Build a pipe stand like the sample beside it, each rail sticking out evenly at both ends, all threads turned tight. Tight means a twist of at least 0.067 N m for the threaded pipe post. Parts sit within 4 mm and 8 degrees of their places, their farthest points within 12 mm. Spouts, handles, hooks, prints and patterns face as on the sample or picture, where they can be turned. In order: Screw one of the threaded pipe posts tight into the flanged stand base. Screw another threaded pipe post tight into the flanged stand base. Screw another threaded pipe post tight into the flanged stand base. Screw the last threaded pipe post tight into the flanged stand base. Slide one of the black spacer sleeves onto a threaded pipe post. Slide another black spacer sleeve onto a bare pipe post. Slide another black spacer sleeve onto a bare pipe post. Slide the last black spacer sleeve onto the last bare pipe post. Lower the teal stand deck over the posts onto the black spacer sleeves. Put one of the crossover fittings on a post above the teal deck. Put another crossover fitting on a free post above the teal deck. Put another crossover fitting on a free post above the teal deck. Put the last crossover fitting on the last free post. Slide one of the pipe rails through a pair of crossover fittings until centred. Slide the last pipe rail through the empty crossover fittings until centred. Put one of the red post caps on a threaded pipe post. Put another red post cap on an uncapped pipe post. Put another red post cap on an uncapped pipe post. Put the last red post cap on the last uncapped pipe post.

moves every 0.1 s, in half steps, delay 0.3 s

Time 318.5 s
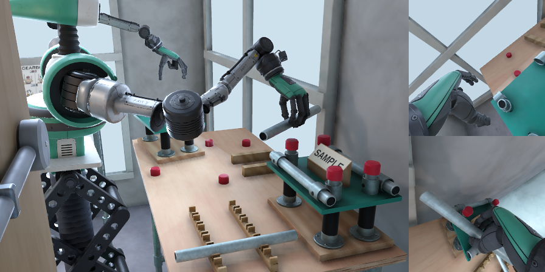C518 R561580520499600500581500442019t515530624i521564625m504564625r487564622l473560609e489562473 L466570673501600500403501476087t515504624i524402625m506402625r490459566l479461559e362500653

R441520570500464500500e498510500
R440520568500464502500e499512504
R440522568500464502500e499516508
R442518568500464500500e501514510
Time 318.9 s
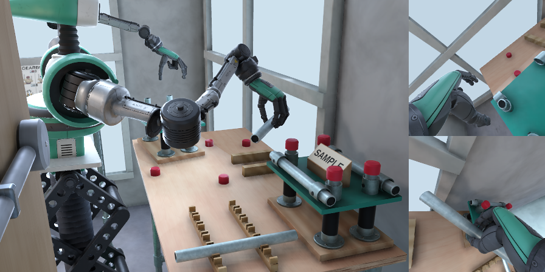C518 R550584533500600499593500462019t515530624i521564625m504564625r487564622l473560609e488565472 L466570673501600500403501476087t515504624i524402625m506402625r490459566l479461559e362500653

R439520570502464500500e502514514
R439522570500464502500e504516517
R442520568500464500500e503514521
R440522568500464500500e503516523
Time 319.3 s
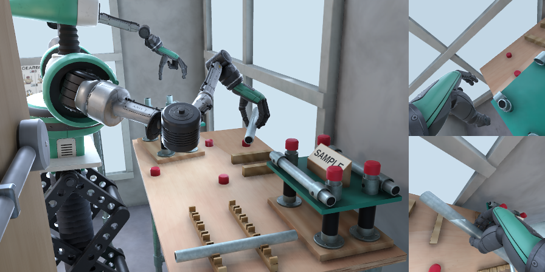C518 R536590549500600499600500491019t515530624i521564625m504564625r487564622l473560609e488569474 L466570673501600500403501476087t515504624i524402625m506402625r490459566l479461559e362500653

R440522568502464500500e502516527
R439520570502464500500e504516531
R442520566500466500500e505514533
R449516557500470500500e504512529
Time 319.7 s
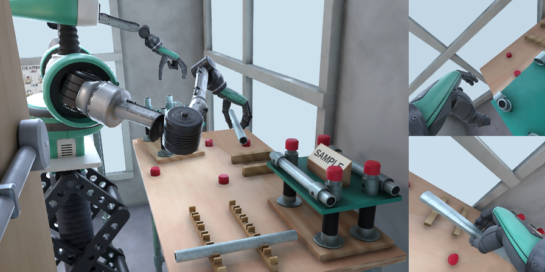C518 R525594562500600499599500515019t515530624i521564625m504564625r487564622l473560609e488571477 L466570673501600500403501476087t515504624i524402625m506402625r490459566l479461559e362500653

R461512545500478500500e503508523
R478504523500488500500
R493500507
hold
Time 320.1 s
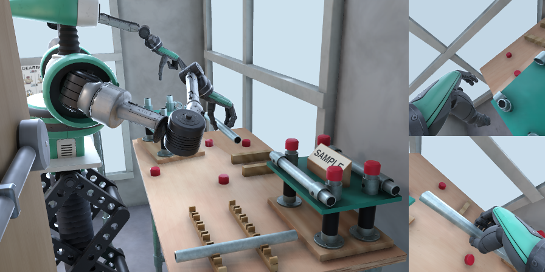C518 R512599577500600499591500540019t515530624i521564625m504564625r487564622l473560609e489575485 L465570673501600500403501476087t515504624i524402625m506402625r490459566l479461559e362500653

hold
hold
hold
R497500506500498500500
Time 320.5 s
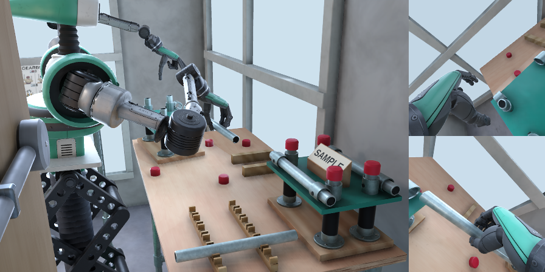C518 R510600579500600499590500543019t515530624i521564625m504564625r487564622l473560609e489575486 L466570673501600500403501476087t515504624i524402625m506402625r490459566l479461559e362500653

R494504511498496500500
R492508515496496499500
R492506515
R494502511498498498500
R497498504t500525491m501488494r501496499
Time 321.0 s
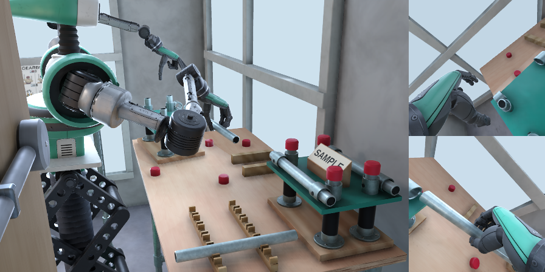C518 R510601580500600499589500545019t515530624i521564625m504564625r487564622l473560609e489575487 L465570673501600500403501476087t515504624i524402625m506402625r490459566l479461559e362500653

R500496498500500500500
R500496498
hold
R498498502
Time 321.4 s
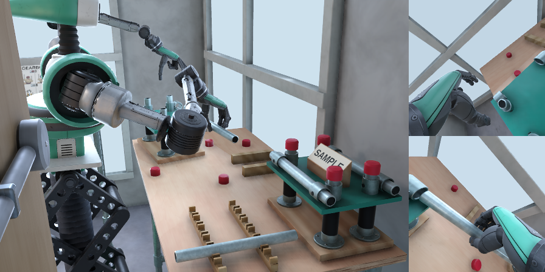C518 R509602583501600497589500546019t515530624i521564625m504564625r487564622l473560609e490576489 L465570673501600500403501476087t515504624i524402625m506402625r490459566l479461559e362500653

R497498504
R497496506
R495496507
R492496511
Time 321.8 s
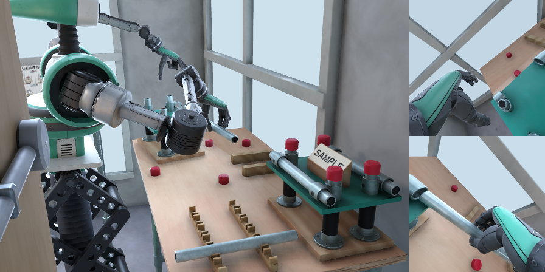C518 R509602583501600497589501546019t516530624i521564625m504563625r488564622l473560609e490576489 L466570673501600500403501476087t515504624i524402625m506402625r490459566l479461559e362500653

R492496515
R494496515
R494496511
R495496505
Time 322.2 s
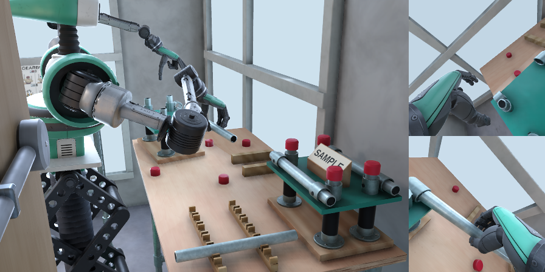C518 R508602585501600497589501546019t516530624i521564625m504563625r488564622l473560609e490576492 L465570673501600500403501476087t515504624i524402625m506402625r490459566l479461559e362500653

hold
hold
hold
hold
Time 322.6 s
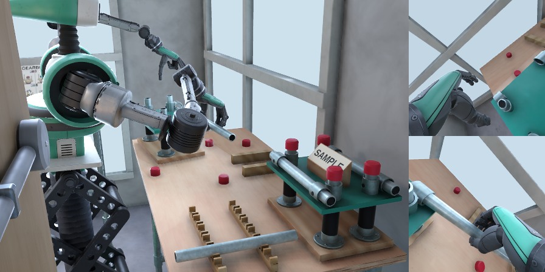C518 R507602587501600497589501546019t516530624i521564625m504563625r488564622l473560609e490576494 L465570673501600500403501476087t515504624i524402625m506402625r490459566l479461559e362500653

R498498500
hold
R498498498
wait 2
R494496515
R485496530
R479496545
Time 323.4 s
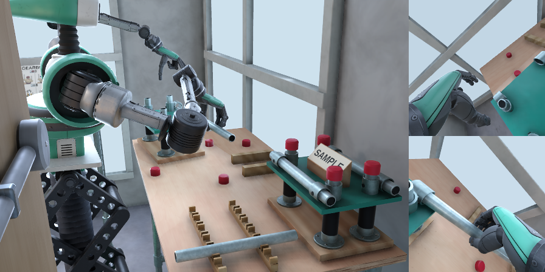C518 R507602586501600497589501546019t516530624i521564625m504563625r488564622l473560609e490577493 L465570673501600500403501476087t515504624i524402625m506402625r490459566l479461559e362500653

R474496555
R471496558
R471498558
R474496557e496492558
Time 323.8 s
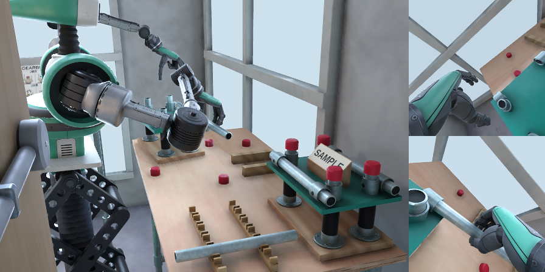C518 R504602593501600497589501546019t516530624i521564625m504563625r488564622l473560609e490577499 L466570673501600500403501476087t515504624i524402625m506402625r490459566l479461559e362500653

R474496555e494490556
R477496547e493492547
R480496538
R489496521
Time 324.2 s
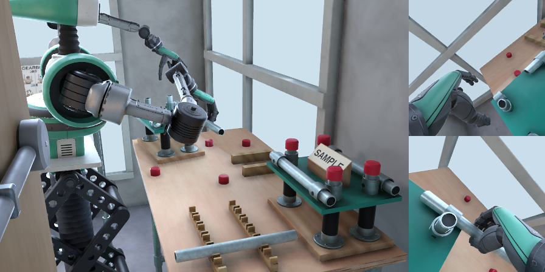C518 R497602607501600497589501546019t516530624i521564625m504563625r488564622l473560609e489576515 L465570673501600500403501476087t515504624i524402625m506402625r490459566l479461559e362500653

R495500505t500519494i499491497m500491496r500498499
Rt500507498i500497499m500497499r500499500
Rt500499500i500501500m500501500r500501500l500501500
Rm500501500r500502500l500502500
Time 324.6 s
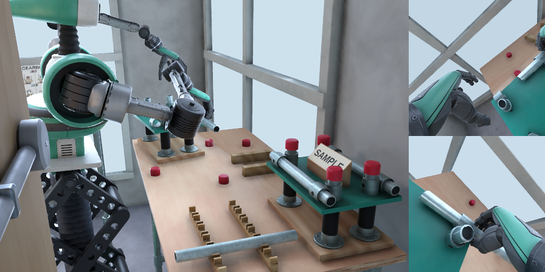C518 R495602612501600497589501546019t516530624i521564625m504563625r488564622l473560609e488576520 L465570674501600500403501476087t515504624i524402625m506402625r490459566l479461559e362500653

R500498500t499499500i500502500m500502500r500502500l500503500
Rt499498500i500502500m500502500r500503500l500503500
Rt499494500i500506500m500506500r500506500l500507500
Rt499492500i500507500m500507500r500507500l500511500
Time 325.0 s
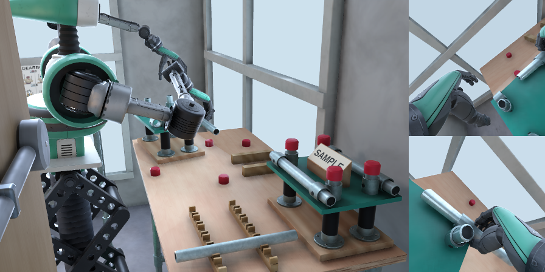C518 R495603612501600497589500546023t516527625i521566625m504566625r488566622l473562609e488576520 L465570673501600500403501476087t515504624i524402625m506402625r490459566l479461559e362500653

Rt500495500i500505500m500505500l500510500
Ri500502500
hold
hold
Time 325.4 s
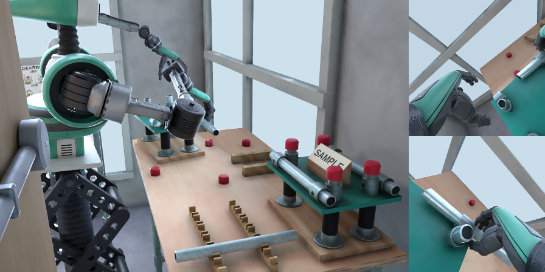C518 R495602612501600497589500546035t515521625i521572625m504572625r488572622l473571609e488576520 L465570673501600500403501476087t515504624i524402625m506402625r490459566l479461559e362500653

hold
R510502475
R522502449
R533504424502502500500
R537504410504504503500
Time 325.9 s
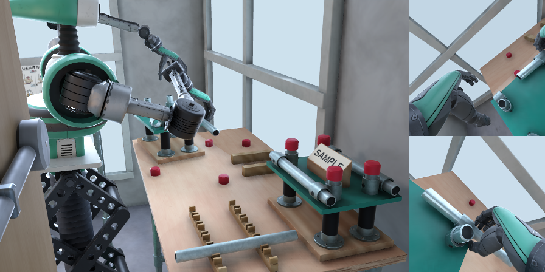C518 R496603611501600497589500546037t515520625i521573625m504572625r488573622l473574609e488576518 L465570674501600500403501476087t515504624i524402625m506402625r490459566l479461559e362500653

R540506405502504502500e505502400
R540506407502504502500e500496401
R534504420
R525506437
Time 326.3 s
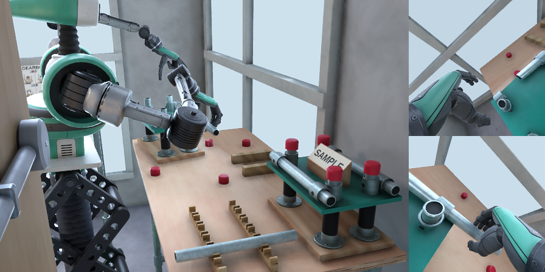C518 R503604593500600499590500544037t515520625i521573625m504572625r488573622l473574609e490578500 L465570673501600500403501476087t515504624i524402625m506402625r490459566l479461559e362500653

R515502466500502500500
hold
hold
R500500502t500504500i500498500m500497500r500497500l500497501
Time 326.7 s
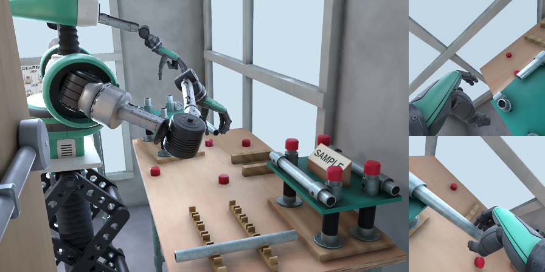C518 R509605580500600500590500543037t515520625i521573625m504572625r488573622l473574609e488577486 L465570673501600500403501476087t515504624i524402625m506402625r490459566l479461559e362500653

Rt500507500i500496500m500495500r500495500l500494501
Ri500496500m500495500r500495500
R500500500t500506500i500496500m500495500r500495500l500495500
Rt500505500i500496500m500495500r500495500l500495500
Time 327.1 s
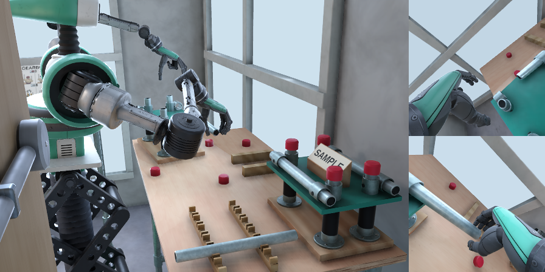C518 R509605580500600500591501542034t515522625i521572625m504571626r488572622l473573609e488577486 L465570673501600500403501476087t515504624i524402625m506402625r490459566l479461559e362500653

Rt500505500i500496500m500494500r500495500l500495500
Rt500500499i500496500m500499499r500495500l500494500
Rt500503499i500499500m500498499r500495500l500497500
Rt500508498i500498500m500498499
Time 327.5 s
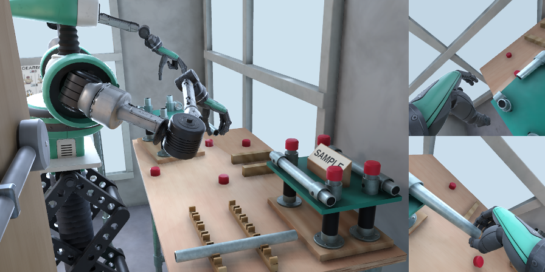C518 R509605580500600499591501542023t515528625i521567625m504565626r488565622l473565610e488577486 L465570673501600500403501476087t515504624i524402625m506402625r490459566l479461559e362500653

Rt501513497i500497499m500496499
Rt501514497i499495499
Ri499494498m500495498
Rm500494498l499499500
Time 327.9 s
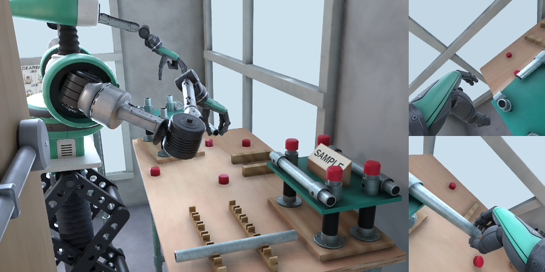C518 R509605580500600500591501542022t515528625i521566626m504565626r488560622l473562610e488578486 L465570673501600500403501476087t515504624i524402625m506402625r490459566l479461559e362500653

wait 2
R496496512
R491492523
R484488538
R481486548
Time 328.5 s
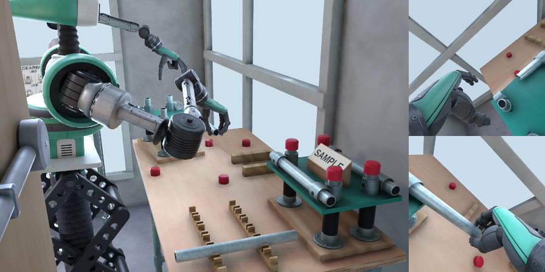C518 R509605580500600500591501542021t515530625i521566625m503565626r488560622l472561610e488578486 L465570673501600500403501476087t515504624i524402625m506402625r490459566l479461559e362500653

R480488554
R478492553
R479496545
R483500534e501494535
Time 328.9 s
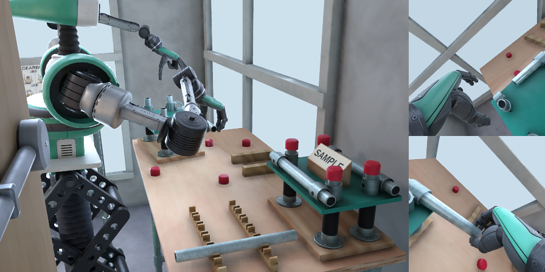C518 R506603588500600499591501542021t515530625i521566625m503565626r488560622l472561610e490578497 L465570673501600500403501476087t515504624i524402625m506402625r490459566l479461559e362500653

R491500521
R497500508
hold
hold
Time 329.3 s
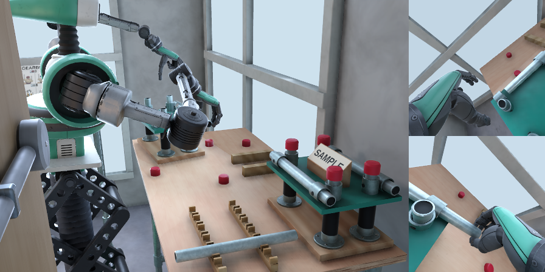C518 R502602596500600499591501542021t515530624i521566625m503565626r488560622l472561610e490577504 L465570673501600500403501476087t515504624i524402625m506402625r490459566l479461559e362500653

R498500502
R497500504
R497500508
R494500511
R492500515
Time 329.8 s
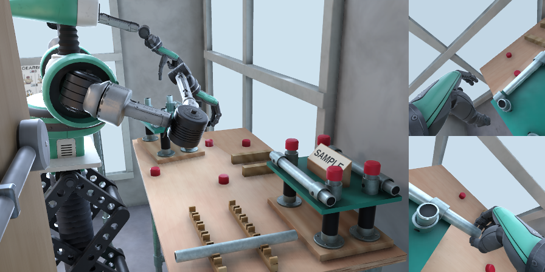C518 R502602597500600499591501542021t515530624i521566625m503565626r488560622l472561610e490577505 L465570673501600500403501476087t515504624i524402625m506402625r490459566l479461559e362500653

R492500515
R494500515
R494500511
R497500508
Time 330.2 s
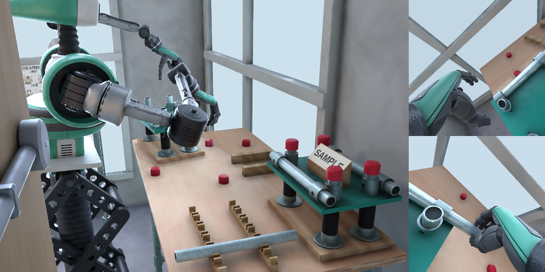C518 R501602600500600499591501542020t515530624i521566625m503565626r488560622l472561610e490577508 L465570673501600500403501476087t515504624i524402625m506402625r490459566l479461559e362500653

hold
hold
hold
R494500511
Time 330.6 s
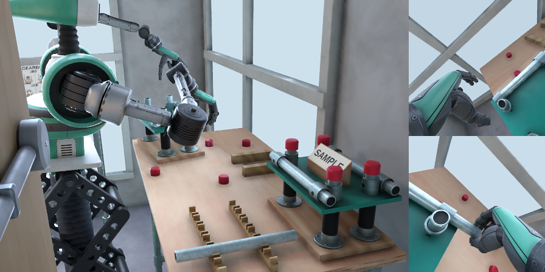C518 R500602602500600499591501542021t515530625i521566625m503565626r488560622l472561610e490577509 L465570673501600500403501476087t515504624i524402625m506402625r490459566l479461559e362500653

R489500523
R485500534
R482500540
R480500538
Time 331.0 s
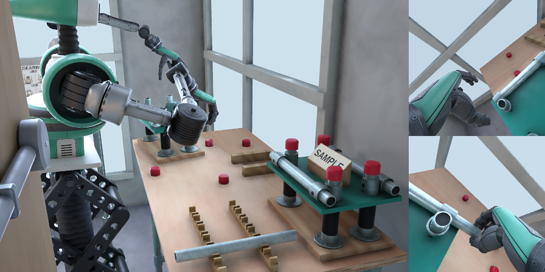C518 R499602603500600500591501542020t515530625i521566625m503565626r488560622l472561610e489577510 L465570673501600500403501476087t515504624i524402625m506402625r490459566l479461559e362500653

R483500534
R488500525
R494500515
R497500506
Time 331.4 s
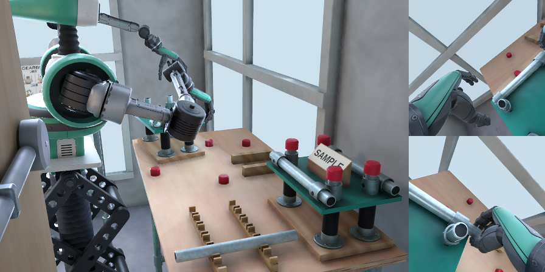C518 R495602611500600499591501542020t515530624i521566625m503565626r488560622l472561610e488577518 L465570673501600500403501476087t515504624i524402625m506402625r490459566l479461559e362500653

hold
hold
Rt500506498i500497499m501497499
Rt499500500i500500501m500499500
Rt500499500i500501500m500501500r500501500l500501500
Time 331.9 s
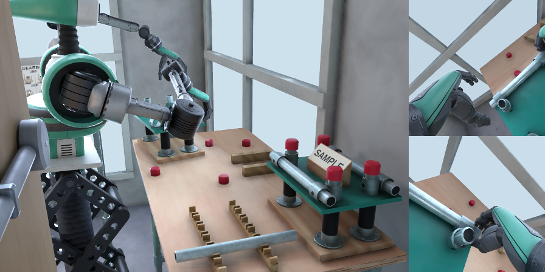C518 R494602613500600499591500542020t515530625i521566625m503565626r488560622l472561610e487576521 L465570673501600500403501476087t515504624i524402625m506402625r490459566l479461559e362500653

Rt500499500i500502500m500502500r500502500l500502500
Rt500498500i500502500m500503500r500503500l500503500
Rt500497500i500503500m500503500r500504500l500504500
Rt500492500i500506500m500506500r500510500l500509500
Rt501494500i500504500r500510500l500510500
Ri500502500m501503500r500508500l500509500
hold
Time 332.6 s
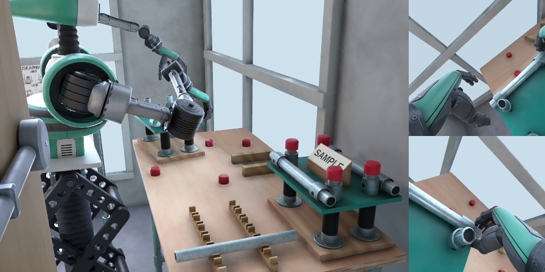C518 R494602613500600499591500542027t514527625i521569626m503569626r488563622l472564610e487576521 L465570673501600500403501476087t515504624i524402625m506402625r490459566l479461559e362500653

hold
hold
hold
hold
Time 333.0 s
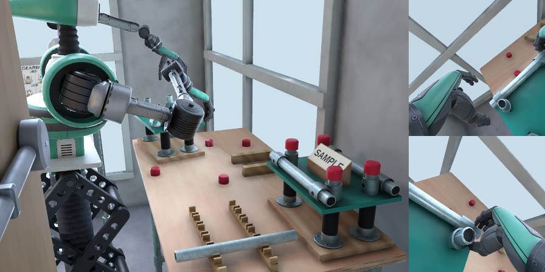C518 R494602613500600499591500542036t515521625i521573626m504573626r488573622l472575610e487576521 L465570673501600500403501476087t515504624i524402625m506402625r490459566l479461559e362500653

R506484487
R517456464e516480470
R518450458
R510472475
hold
R500500502
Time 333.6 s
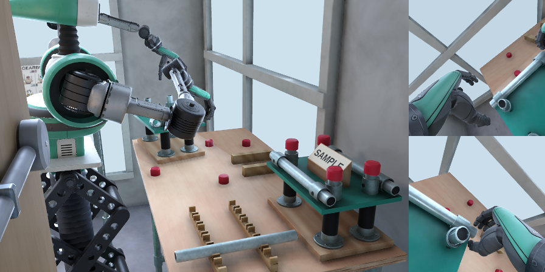C518 R496598610500600500591500542036t515521625i521573626m504573626r488573622l472575610e488575519 L465570674501600500403501476087t515504624i524402625m506402625r490459566l479461559e362500653

hold
hold
R500484498
R500472498
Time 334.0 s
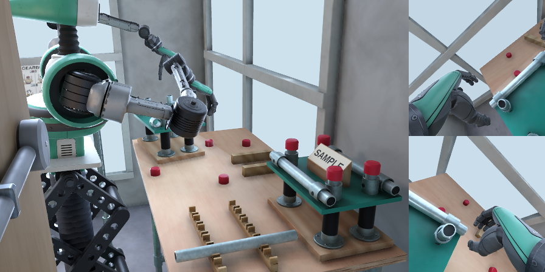C518 R497595607500600500591500542036t515521625i521573626m504573626r488573622l472575610e490573516 L465570673501600500403501476087t515504624i524402625m506402625r490459566l479461559e362500653

R498478500
hold
R500498500
hold
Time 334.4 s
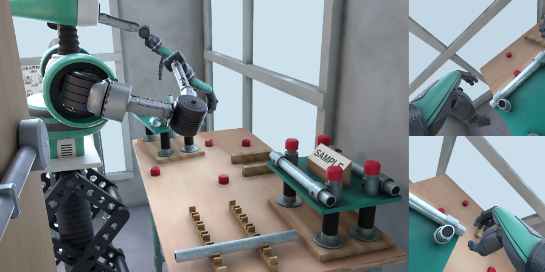C518 R497592607500600500591500542036t515521625i521573626m504573626r488573622l472575610e490572517 L465570673501600500403501476087t515504624i524402625m506402625r490459566l479461559e362500653

hold
hold
B497498499
R500500500 B488493495
B476487490
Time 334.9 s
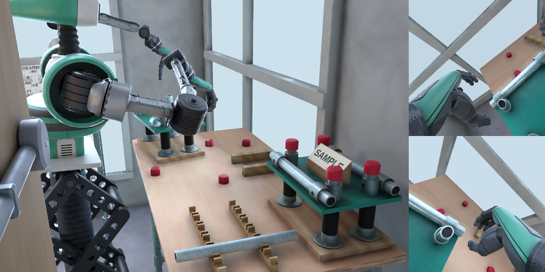C518 R497591607500600499591501542036t515521625i521573626m504573626r488573622l472575610e490572517 L465570673501600500403501476087t515504624i524402625m506402625r490459566l479461559e362500653

B465481485
B457476482
B454474481
B455475481
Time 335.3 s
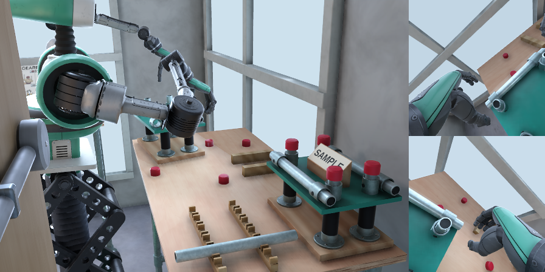C518 R493592598499600499592501540036t515521625i521573626m504573626r488573622l472575610e483572507 L463571665500600500402500478087t515504624i524402625m506402625r490459566l479461559e358500646

B460478483
B468482486
B480489491
B492495497
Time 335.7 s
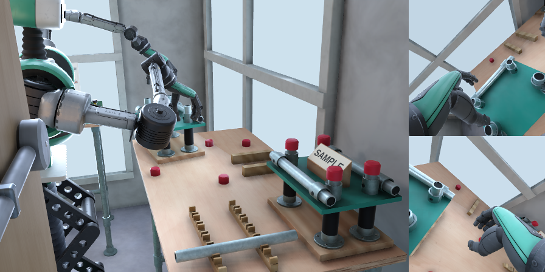C518 R482590575500600500594500535036t515521625i521573626m504573626r488573622l472575610e471572490 L456569644501600501401501483087t515504624i524402625m506402625r490459566l479461559e352500634

hold
hold
hold
hold
